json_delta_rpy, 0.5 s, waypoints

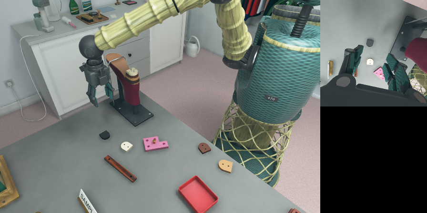R 662 -651 226, 0 0 -100, -94 33 -1, 64. Camera 1185 -94 804, -67 -35 -65, -47 88 1

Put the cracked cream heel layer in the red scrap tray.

{"arm": {"position": {"x": -68.0, "y": 14.5, "z": 99.3}, "rotation": {"roll": -0.3, "pitch": 0.4, "yaw": -0.5}}}
